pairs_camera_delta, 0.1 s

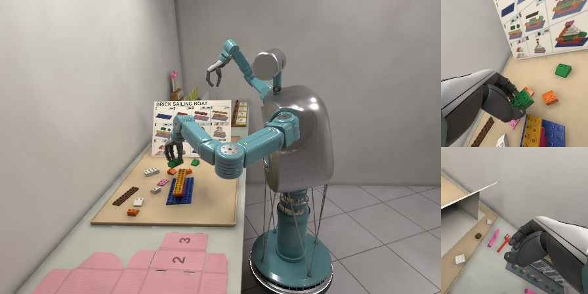R -34 -363 1585, 6 92 39, -97 -4 23, 16, tips 15 31 124, 21 63 125, 4 62 125. L -197 59 1203, 5 92 40, 74 24 -63, 27, tips 15 -26 124, 22 -68 125, 4 -69 125. Base. Camera 617, -5 -92 -40

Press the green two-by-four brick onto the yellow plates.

R: position x=+0 y=+0 z=+0 grip=+1 thumb thumb_x=+0 thumb_y=+0 thumb_z=+0 index index_x=+0 index_y=+1 index_z=+0 middle middle_x=+0 middle_y=+1 middle_z=+0 | L: position x=+6 y=+9 z=-19 rotation rx=-0.6 ry=-8.4 rz=-3.9 grip=-15 thumb thumb_x=+1 thumb_y=-13 thumb_z=-3 index index_x=+0 index_y=+8 index_z=-2 middle middle_x=+0 middle_y=+4 middle_z=-1 | base forward=+0 left=+0 turn_left=+0.0
